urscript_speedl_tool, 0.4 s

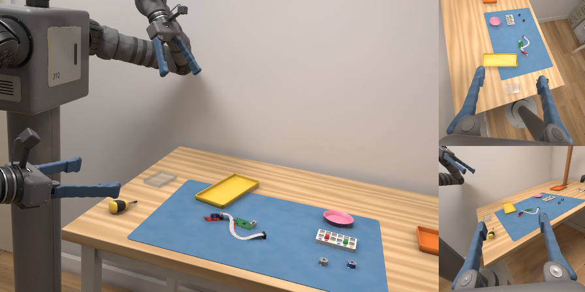R -220 350 816, 65 15 74, 75 6 -66, 124. L -98 191 1322, 48 78 -41, -65 0 -76, 124. Camera 548, 3 30 95, 99 -10 0

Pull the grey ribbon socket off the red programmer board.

speedl(in_tool([-0.038, 0.044, 0.160, -0.07, -0.37, -0.03]), a=5) # right
rq_move(0) # right
speedl(in_tool([0.063, 0.035, 0.118, -0.42, 0.02, -0.18]), a=5) # left
rq_move(0) # left
